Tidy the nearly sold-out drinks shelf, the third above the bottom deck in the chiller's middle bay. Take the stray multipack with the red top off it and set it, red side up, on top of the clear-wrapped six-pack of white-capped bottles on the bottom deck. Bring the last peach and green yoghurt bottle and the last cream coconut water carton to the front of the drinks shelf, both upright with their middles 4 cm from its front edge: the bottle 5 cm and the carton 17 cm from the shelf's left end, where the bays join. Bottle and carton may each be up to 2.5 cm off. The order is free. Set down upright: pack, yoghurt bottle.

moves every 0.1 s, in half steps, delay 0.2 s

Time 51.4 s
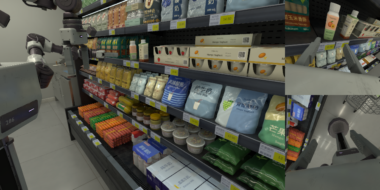C518 R440526417499600500485500401104e388456370 L457526571599510510510500401070e332499535

hold
hold
hold
hold
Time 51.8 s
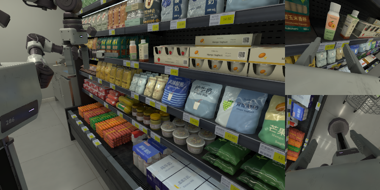C518 R440526417499600500485500401104e388456370 L457526571599511510510499401070e332499535

hold
hold
hold
hold
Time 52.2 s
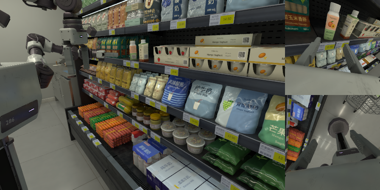C518 R440526417499600500485500401104e388456370 L457526571599511510510500401070e332499535

hold
hold
